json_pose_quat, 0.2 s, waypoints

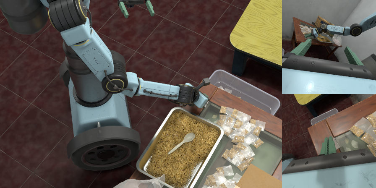R 475 -248 25, 52 33 -79, 53 -85 0, 2. L 268 74 256, 16 -98 -7, -92 -18 35, 110. Camera 153 -1272 1734, 3 54 -84, 98 -17 -8
{"right": {"position": [0.475, -0.248, 0.025], "rotation": [0.090, -0.910, -0.260, -0.311], "gripper": 0.002}, "left": {"position": [0.268, 0.074, 0.256], "rotation": [0.526, 0.632, -0.367, 0.435], "gripper": 0.110}}

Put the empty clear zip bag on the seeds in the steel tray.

{"right": {"position": [0.472, -0.251, 0.051], "gripper": 0.005}}
